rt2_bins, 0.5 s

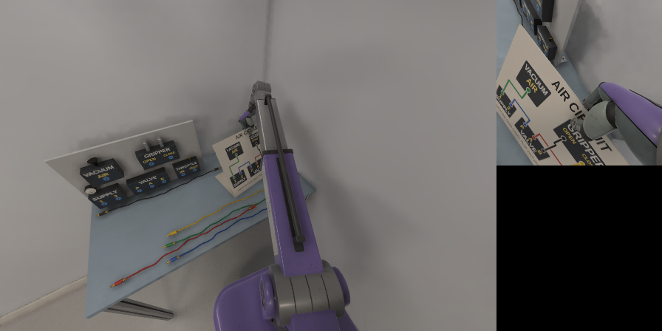R 728 -139 242, -28 -13 -95, 76 58 -30, 0, tips 16 41 121, 20 56 121, 4 50 123, -13 47 118, -27 52 106. Base. Camera 31 141 775, 65 -26 -72, -37 -93 0

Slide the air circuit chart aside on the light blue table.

0 128 128 128 128 130 128 255 130 107 139 128 140 132 127 139 133 127 134 130 129 129 128 128 128 128
